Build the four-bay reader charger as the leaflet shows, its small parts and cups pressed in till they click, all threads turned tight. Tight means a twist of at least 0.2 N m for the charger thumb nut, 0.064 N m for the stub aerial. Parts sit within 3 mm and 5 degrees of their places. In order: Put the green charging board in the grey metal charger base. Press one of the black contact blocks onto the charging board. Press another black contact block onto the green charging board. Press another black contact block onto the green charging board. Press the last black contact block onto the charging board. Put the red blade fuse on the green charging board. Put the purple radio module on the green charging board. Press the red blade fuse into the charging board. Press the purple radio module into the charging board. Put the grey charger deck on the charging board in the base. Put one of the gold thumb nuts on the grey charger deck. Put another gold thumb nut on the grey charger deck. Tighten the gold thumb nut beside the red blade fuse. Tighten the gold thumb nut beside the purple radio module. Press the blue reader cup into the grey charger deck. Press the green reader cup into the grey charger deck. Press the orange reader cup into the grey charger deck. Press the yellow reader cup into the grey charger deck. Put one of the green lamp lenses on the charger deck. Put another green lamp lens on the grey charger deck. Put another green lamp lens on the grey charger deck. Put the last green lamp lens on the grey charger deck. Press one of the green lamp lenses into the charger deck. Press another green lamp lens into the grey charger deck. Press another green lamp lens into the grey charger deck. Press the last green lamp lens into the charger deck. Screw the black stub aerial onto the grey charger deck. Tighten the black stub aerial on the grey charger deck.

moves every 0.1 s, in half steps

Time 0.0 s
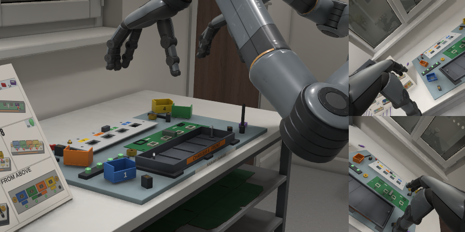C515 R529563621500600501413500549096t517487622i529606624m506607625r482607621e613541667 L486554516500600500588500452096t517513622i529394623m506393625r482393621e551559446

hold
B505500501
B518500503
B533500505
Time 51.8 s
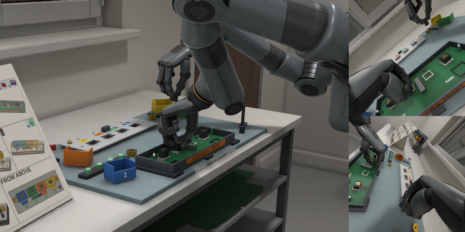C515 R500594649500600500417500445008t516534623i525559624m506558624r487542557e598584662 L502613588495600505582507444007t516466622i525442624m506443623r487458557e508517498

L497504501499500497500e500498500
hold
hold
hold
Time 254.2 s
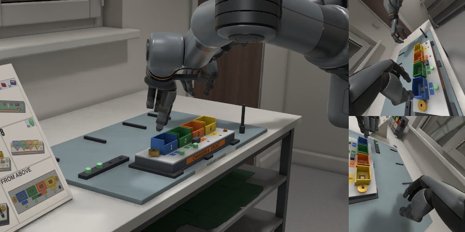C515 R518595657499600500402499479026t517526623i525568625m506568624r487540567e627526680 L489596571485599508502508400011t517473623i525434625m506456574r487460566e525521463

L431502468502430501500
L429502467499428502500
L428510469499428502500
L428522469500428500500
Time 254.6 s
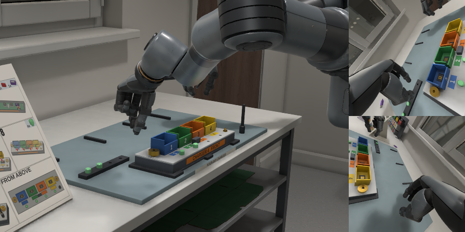C515 R518595657499600500402499479026t517526623i525568625m506568624r487540567e627526680 L474597563483599499553508415011t517473623i525434625m506456574r487460566e525524462

L430538470500432500500e473520522
L434550471499436502500
L447552476499448502500
L464550482500462500500
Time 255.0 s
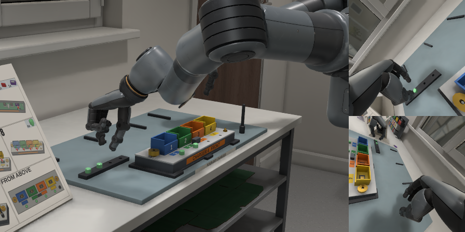C515 R518595658499600500402499479026t517526623i525568625m506568624r487540567e627526680 L461606557485599492585509448011t517473623i525434625m506456574r487460566e519530467

R502500501 L478536490500478500500
L491522495
L500508500497498501500
hold
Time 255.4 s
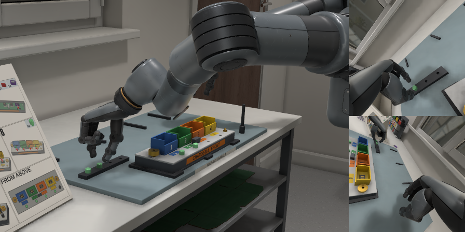C515 R518595658499600500402499479026t517526623i525568625m506568624r487540567e627526680 L458611555486598490590509457011t517473623i525434625m506456574r487460566e517533470

L500500500500500500500
hold
hold
hold
hold
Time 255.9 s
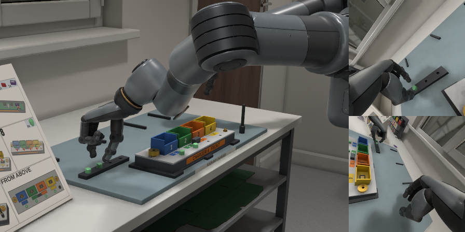C515 R518595658499600500402499479026t517526623i525568625m506568624r487540567e627526680 L458611555486598490590509457011t517473623i525434625m506456574r487460566e517533470

L500504500
L499508502
L501516503
L502522501t500497500i500503500
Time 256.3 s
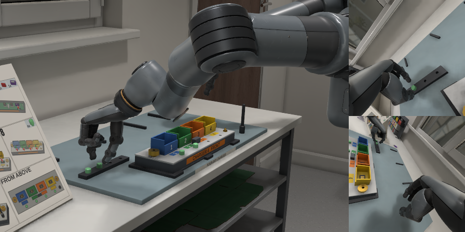C515 R518595658499600500402499479026t517526623i525568625m506568624r487540567e627526680 L458613556486598490590509457011t517473623i525434625m506456574r487460566e516534470

L500520500t500495500i500505500
L500512500t500495500i500505500
Lt500496500i500506500
Lt500496500i500506500
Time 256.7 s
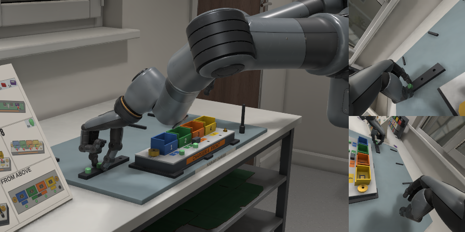C515 R518595658499600500402499479026t517526623i525568625m506568624r487540567e627526680 L458616556486598490590509457004t517468624i525440625m506456574r487460566e516535471

Lt500496500i500506500
Lt500498500i500502499
Lt500496499i499506498
Lt501492497i499510496m500500498r500500498
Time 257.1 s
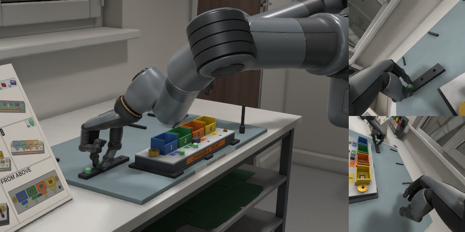C515 R518595658499600500402499479026t517526623i525568625m506568624r487540567e627526680 L458616556485598490590509457001t517467624i524442626m506456574r487460566e516535471

Lt501490496i499513495m500500497r500500497
Lm500500497r500500497
R503500499 L500498500m500500497r500500497
R506500496500496500500 L501492498t503491498i499511496m500500497r500500497
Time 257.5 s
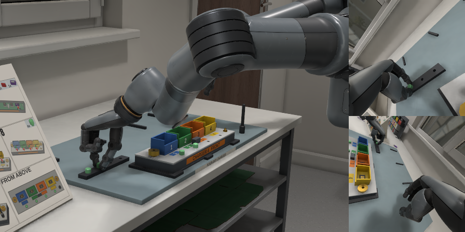C515 R518595658499600500402499479026t517526623i525568625m506568624r487540567e628526680 L458616556486598490590509457000t516466623i524443625m506456571r487460563e516535471

R516500491500484500500 L506474502500502500500m500500497r500500497
R530498483500470500500 L512450507500504500500
R540498479500462500500 L530434518500512500500m500500497r500499497
R544502478501460498500 L554426533500520500500e514462492
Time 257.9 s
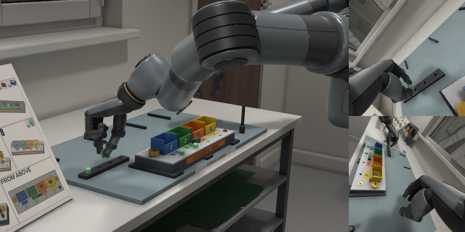C515 R524595654499600500408499460026t517526623i525568625m506568624r487540567e631525680 L461607558485598491588509453000t516466623i524443625m506456567r487459559e518531468

R536502479501466498500 L576436548500528500500m500500497r500499498
R521500489499480497500 L591456558500534500500
R508500495498490499500 L599476561500538500500t503490497m500499498r500499499
R503500499500496500500 L601490561500538500500
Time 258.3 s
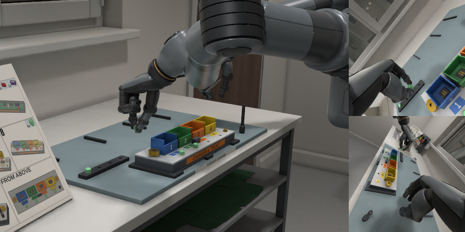C515 R529595651500600500417499445026t517526623i525568625m506568624r487540567e633524680 L480596570483598495573509433000t516466623i524443625m506456564r487458557e519527468

R500500500 L603498562500538500500
L602502564501538498500e477506534
L584502555501532498500e477480543
L552500532500520500500e489440541
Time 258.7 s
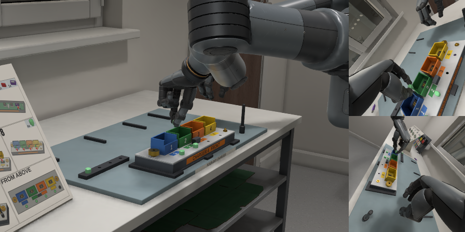C515 R529595651500600500417500444026t517526623i525568625m506568624r487540567e633524680 L501596583482598499552509415000t516466623i524443625m506455564r486458557e514527475

L527500514501510498500e500426539
L520498510501506498500e503438531
L519500511500506500500e500456528
L521500512500508500500e500464528
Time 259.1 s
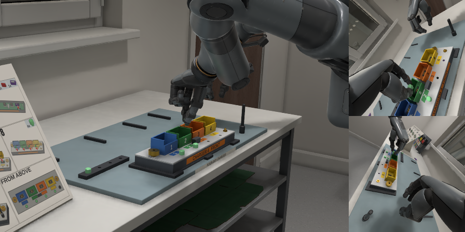C515 R529595651500600500417500445026t517526623i525568625m506568624r487540567e633524680 L506596586482598501547509412000t516466623i524443625m506455564r486458557e514513482

L520500514501508498500e501468526
L521500512500508500500e501474526
L521500512498508499500e500478523
L528504517498510499500e495488524
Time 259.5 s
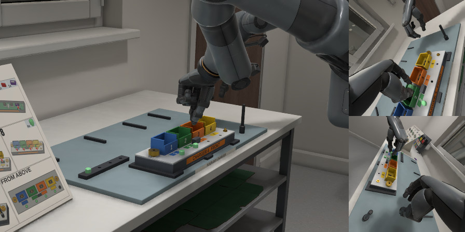C515 R529595651500600500417500445026t517526623i525568625m506568624r487540567e633524680 L511596589482598502541509409000t516466623i524443625m506455564r486458557e514507488

L541518526500516500500e484506532
L550530532500520500500
L536540522500514500500
L515542510
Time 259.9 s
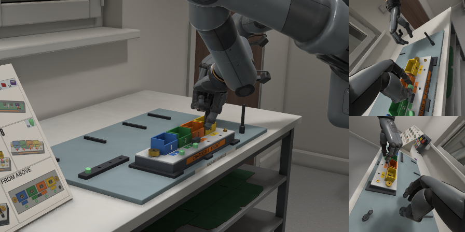C515 R529595651500600500417500445026t517526623i525568625m506568624r487540567e633524680 L520602595482598503530508405000t516466623i524443625m506455564r486458557e510511496

L506528502503502499500
L503516499
hold
hold
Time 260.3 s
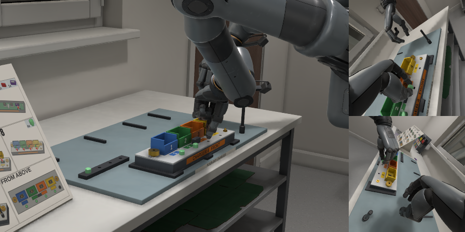C515 R529595651500600500417500445026t517526623i525568625m506568624r487540567e633524680 L520607595483598504530509405000t516466623i524443625m506455564r486458557e508515497

hold
hold
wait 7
L499502502
L499504502
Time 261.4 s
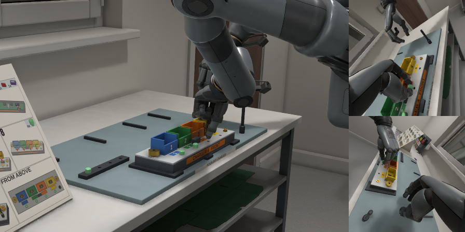C515 R529595651500600500417500445026t517526623i525568625m506568624r487540567e633524680 L520607595483598504530509405000t516466623i524443625m506455564r486458557e508515497

L499506502
L499506502
L499506502
L499508502
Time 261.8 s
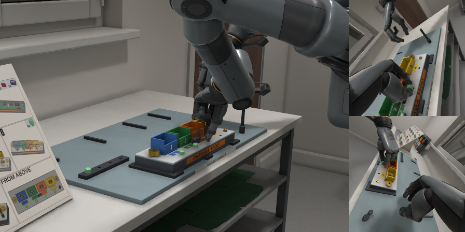C515 R529595651500600500417500445026t517526623i525568625m506568624r487540567e633524680 L520608596483598504530509405000t516466623i524443625m506455564r486458557e508516498

L500510500
L500510500
L500510500
L500512500
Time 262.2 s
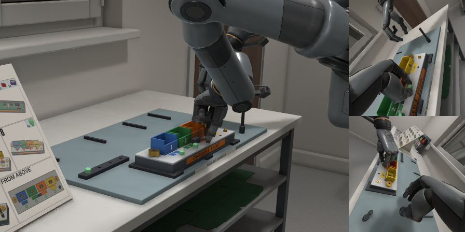C515 R529595651500600500417500445026t517526623i525568625m506568624r487540567e633524680 L520610596483598504529509405000t516466623i524443625m506455564r486458557e507517498

L500500500t504490497
hold
hold
hold
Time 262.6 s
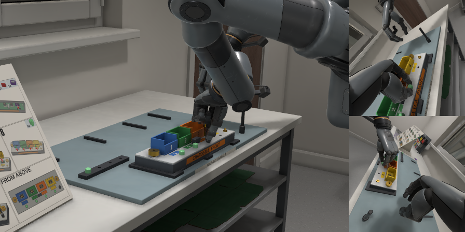C515 R529595651500600500417500445026t517526623i525568625m506568624r487540567e633524680 L520610596483598504530509405000t516466623i524443625m506455564r486458557e507517498

hold
hold
Lt502493498i499507497
Lt501498500i500502500
Lt500501500i500499500
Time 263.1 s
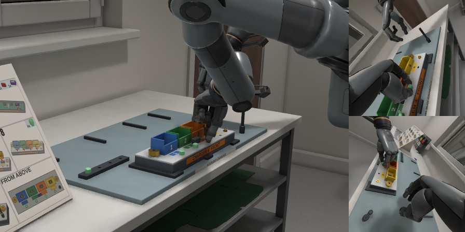C515 R529595651500600500417500445026t517526623i525568625m506568624r487540567e633524680 L520610596483598504530509405001t516466623i524442625m506455564r486458557e507517498

Lt500502500i500499500
L498500499t500502500i500499500
Lt500503500i500498500
Lt500504500i500497499
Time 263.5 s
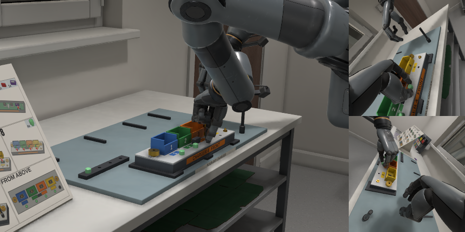C515 R529595651500600500417500445026t517526623i525568625m506568624r487540567e633524680 L520610596483598504530509405004t516468623i525440626m506455564r486458557e507517498

Lt500504500
hold
Lt500503500
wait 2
Lt501501500
Lt501500500
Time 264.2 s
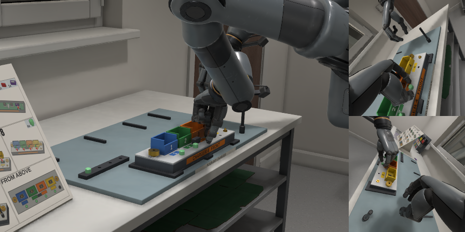C515 R529595651500600500417500445026t517526623i525568625m506568624r487540567e633524680 L520610596483598504530509405010t516473623i525438625m506455564r486458557e507517498

hold
L502494501
L500484500t500499501
L497464497500498500500t500498500i500499500m500501504r500501503
L488450491500496500500t500500501i500496500m500500506r500502506
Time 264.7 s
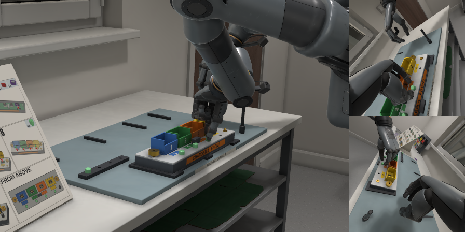C515 R529595651500600500417500445026t517526623i525568625m506568624r487540567e633524680 L520606596483598504530509405009t517472623i525438625m506456565r487458558e509514496

L472446479499490497500t500501500m500500506r500502506
L451454465500482496500m500500506r500501505e532466448
L430472452500476496500m500501505r500500504e531482439
L417488443500472494500
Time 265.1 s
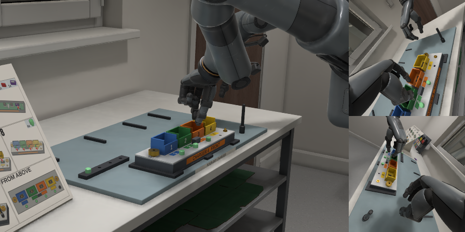C515 R529595651500600500417500445026t517526623i525568625m506568624r487540567e633524680 L510596588485599502542508409011t517473623i525434625m506456573r487460565e515508485

L411496436502470494500m500500502
L411498436502470494500e525528439
L409500436500468494500e522528446
L409500436500468494500e523516462
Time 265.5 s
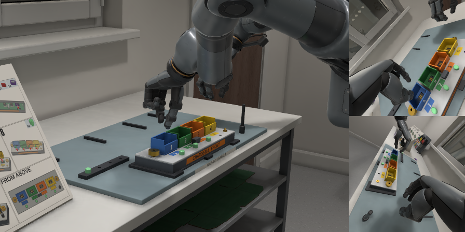C515 R529595651500600500417500445026t517526623i525568625m506568624r487540567e633524680 L490596574490600500562506422011t517473623i525434625m506456575r487460566e521513472

L409502436502468494500e521516467
L411506436503470497500
L409518436501470496500
L411530436502470494500
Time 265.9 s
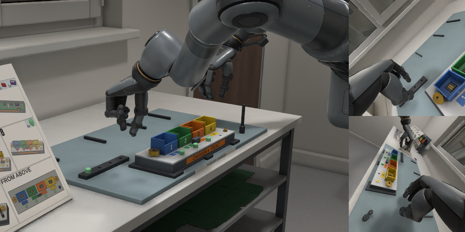C515 R529595651500600500417500445026t517526623i525568625m506568624r487540567e633524680 L470598560494600500579505439011t517473623i525434625m506456575r487460566e524516466

L417542441504470495500
L427548449503474497500
L446548461503482499500
L465540474502488501500
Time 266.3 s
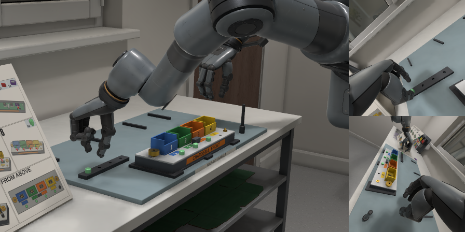C515 R529595651500600500417500445026t517526623i525568625m506568624r487540567e633524680 L454608548498600502589503455011t517473623i525434625m506456575r487460566e522519468

L485524488500494500500
L495510496
hold
hold
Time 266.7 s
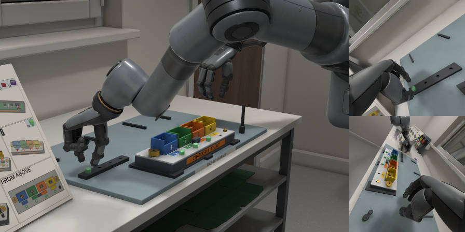C515 R529595651500600500417500445026t517526623i525568625m506568624r487540567e633524680 L452611547498600502590503457011t517473623i525434625m506456575r487460566e520521469

hold
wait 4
L500504500
L500510500502498501500
L502518501
